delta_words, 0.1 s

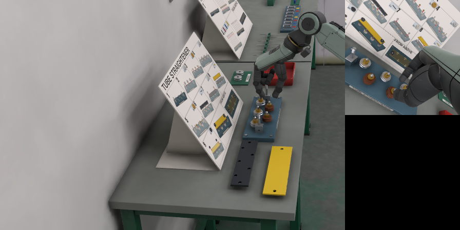R 219 817 1672, -6 100 0, -97 -5 25, 10, tips 20 36 149, 21 77 150, 8 53 90, -13 48 80. Base. Camera 1749, -5 46 89, 99 11 0

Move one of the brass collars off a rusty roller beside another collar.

R right 2 away 4 tipaway 0 close 1t500501499i500500500m500500499r500500501 B500500500
